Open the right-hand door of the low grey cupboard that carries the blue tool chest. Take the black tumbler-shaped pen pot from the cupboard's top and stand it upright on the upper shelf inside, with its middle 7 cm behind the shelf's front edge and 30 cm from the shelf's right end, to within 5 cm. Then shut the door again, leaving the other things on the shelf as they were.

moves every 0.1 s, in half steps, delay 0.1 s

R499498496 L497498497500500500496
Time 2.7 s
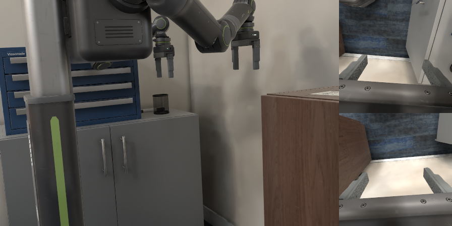C508 R568511591500600500458500591110e532483533 L494516648500600500458500591110e427490646

R505508489 L496510487501494499500
R515524476 L491530475503486497489
R525538463 L484552462504480496500
R529548453501500499500 L479568452504472493482
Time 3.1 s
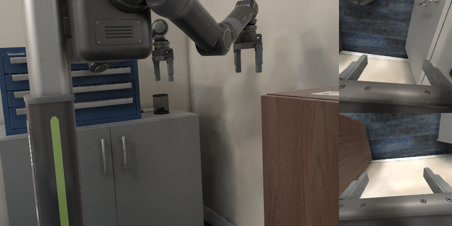C508 R570515588500600500458500591110e532485531 L493521645502600501452500587103e425492644

R530552449 L475576448504468493500
R529552447 L472576451506466491492
R526552447 L471572458507466493500
R525554446 L468568464507466493493
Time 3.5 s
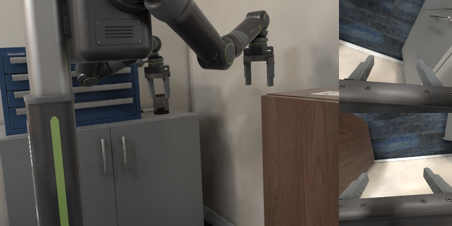C508 R577526577500600500458500591110e533495525 L487538634507600506431500573084e416506633

R523554444501500499500 L466564469507466493500
R520552445 L463562475507466496493
R517552442 L460558481507466496500
R516552443 L459554488510466496492
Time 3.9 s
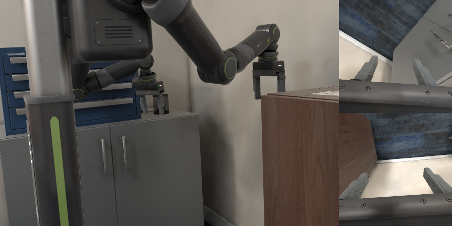C508 R582539565501600501458499591110e532505517 L480553628508599514415500552070e406517616

R515552442500500497500 L457550492510466496500
R513552443 L456548496508466497493
R510552440 L452544504508466497500
R510550440 L449540506510466498492
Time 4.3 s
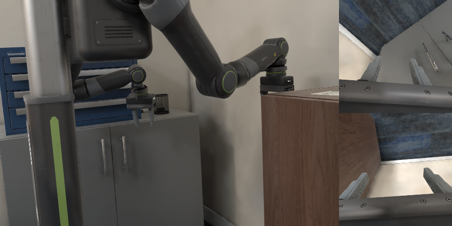C508 R586551553502600501458500591110e530513508 L470565627506597522404500527055e397522601

R509544448 L448536511510466498500
R505534460 L447532518510466498494
R502520475 L445528525508466500500
R500508489 L445524528508468500497
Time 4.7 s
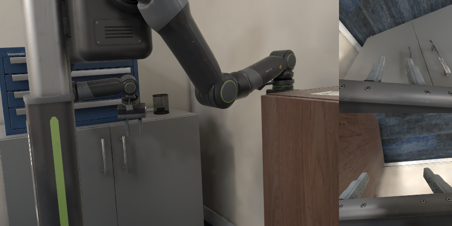C508 R587560543502600501458500591110e529519500 L458573631500595530400500501041e388519594

L454518525508474500500
L466510518507482501500
L480504509504490501500
hold
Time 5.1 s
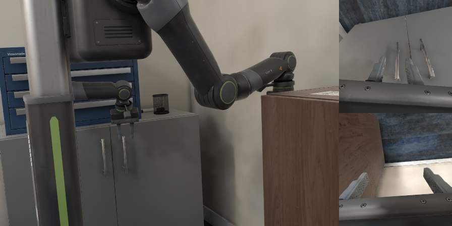C508 R587560542502600501458500591110e529520499 L449577636494594535401500483038e384515594

hold
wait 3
R499496496 L500496497
hold
hold
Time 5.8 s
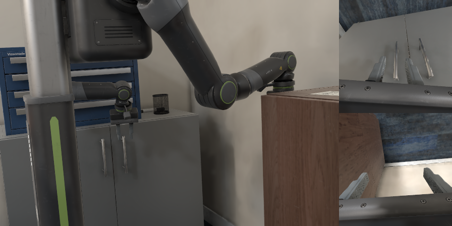C508 R587560542502600501458500591110e529520499 L449577636494593535401500483038e383515594

hold
R499504499 L499504499
R499518499e501516501 L499518499e501518501
R499534499e501534501 L500532497e501536501
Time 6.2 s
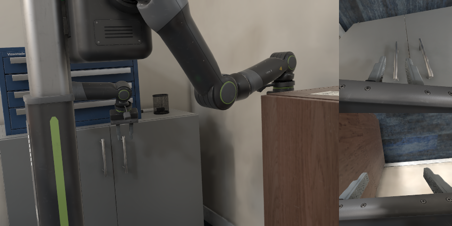C508 R587561542502600501458500591110e529520499 L449578636494593535401500483038e383515594

R500546497e500542500 L500544497e503546500
R500548497e500542500 L499546499e504546499
R500544497e500540500 L499544499e503544500
R499538499e501540501 L500540497e501542501
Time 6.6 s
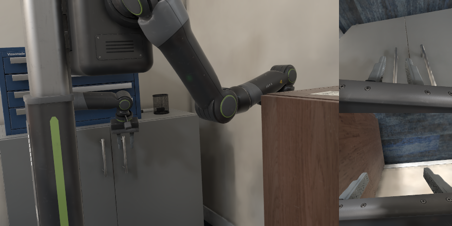C508 R587572542502600501458500591110e528529498 L449588636494593535402500483038e383524593

R499530499e503538503 L500530497e500538508
R499514499e503526503 L499514499e497522511
hold
hold
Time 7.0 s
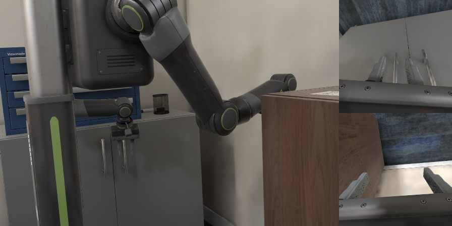C508 R587577542502600501458500591110e529537499 L449593636494593535401500483038e383532594

hold
hold
L493502524500500500497
L485504550500500500495
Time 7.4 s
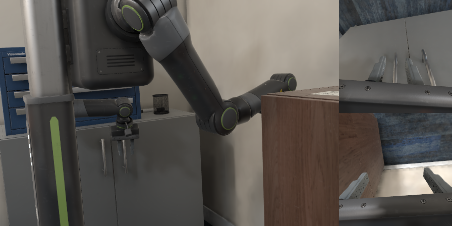C508 R587577542502600501458500591110e529537499 L448593636494594535401500483038e383532594

L481506565
L483504570
L487500560
L491498541
